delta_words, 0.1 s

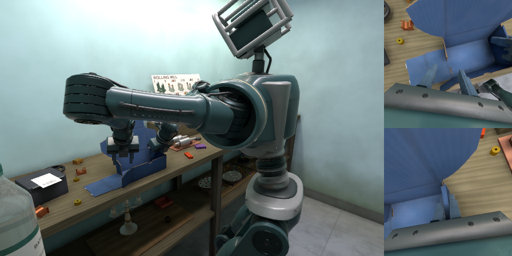R -183 410 964, -42 82 39, 69 0 73, 9. L -272 354 781, -22 87 45, 94 6 33, 50. Base. Camera 449, 0 27 96, 100 0 0

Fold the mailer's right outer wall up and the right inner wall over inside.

R right 1 down 5 tipaway 0 close 5 L right 10 near 16 tipnear 4 cw 13 B500500500
